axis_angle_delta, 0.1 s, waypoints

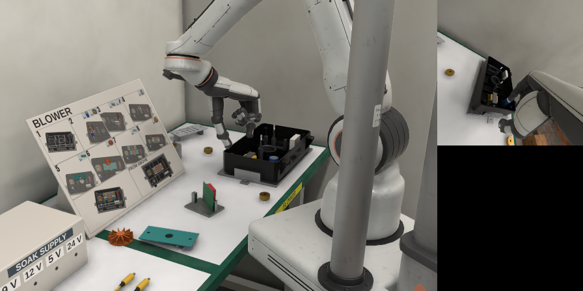R 534 -32 138, -12 -15 -98, 12 -98 14, 34, tips 21 28 177, 22 105 178, 9 62 105, -14 57 93, -30 56 85. Camera -547 704 632, 79 -49 -37, -53 -85 0

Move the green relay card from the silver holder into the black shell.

position: -3.8 8.4 -0.8; rotation: -0.17 -0.39 -0.90 9.4; gripper: 3.5; thumb: -0.1 0.0 0.0; index: 0.0 0.0 0.0; middle: 0.0 0.0 0.0; ring: 0.0 0.0 0.0; little: 0.0 0.0 -0.1
